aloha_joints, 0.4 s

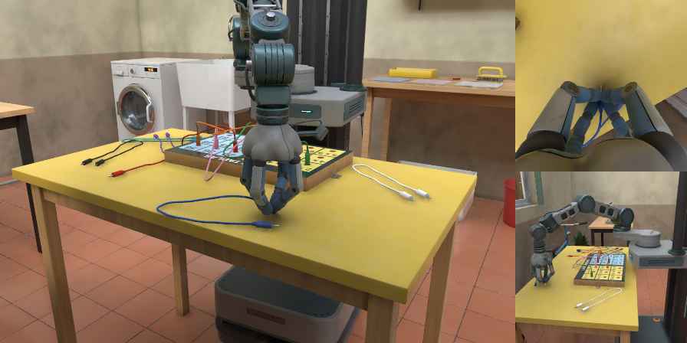R joints 20 -52 63 59 0 58 34, 652 210 29, 0 0 -100, 100 -4 0, 10, tips 0 -12 153, 9 0 152, 0 17 156, -18 0 157. Torso joints 573. Base. Camera 1364 547 349, -85 -44 -31, -46 89 -1
[0.351, -0.903, 1.097, 1.034, 0.006, 1.012, 0.591, 0.06, 0.000, -0.012, 0.153, 0.009, 0.000, 0.152, 0.000, 0.017, 0.156, -0.018, 0.000, 0.157, 0.573, 0.000, 0.000, 0.000]

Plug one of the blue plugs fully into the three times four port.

[0.352, -0.904, 1.065, 1.041, 0.006, 1.036, 0.591, 0.00, 0.000, -0.010, 0.152, 0.004, 0.000, 0.149, 0.000, 0.004, 0.148, -0.001, 0.000, 0.149, 0.573, 0.000, 0.000, 0.000]
